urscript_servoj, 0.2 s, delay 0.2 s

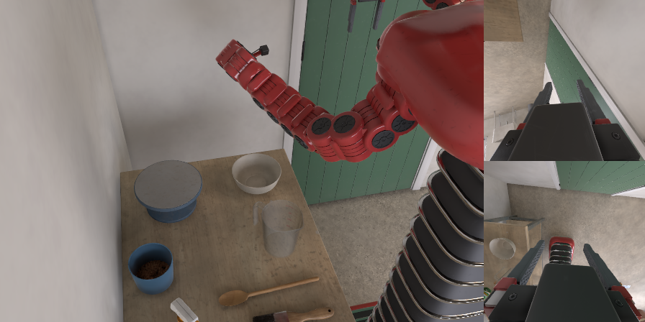R joints -2 38 -10 2 8 -39 23, 679 6 1312, 0 0 -100, 0 -100 0, 80. L joints 90 20 -34 10 13 -34 81, 645 366 1170, 45 -50 -74, 89 33 32, 50. Torso joints 878. Camera -625 695 2047, 71 -15 -69, -21 -98 0
servoj([-0.0263, 0.6568, -0.1704, 0.0274, 0.1473, -0.6852, 0.4098]) # right
rq_move(0) # right
servoj([1.5654, 0.3493, -0.5981, 0.1665, 0.2331, -0.6009, 1.4126]) # left
rq_move(96) # left
set_torso([0.878])

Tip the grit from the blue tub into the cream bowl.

servoj([-0.0280, 0.6583, -0.1698, 0.0257, 0.1482, -0.6844, 0.4093]) # right
servoj([1.4221, 0.3042, -0.5568, 0.2480, -0.1931, -0.6401, 1.2342]) # left
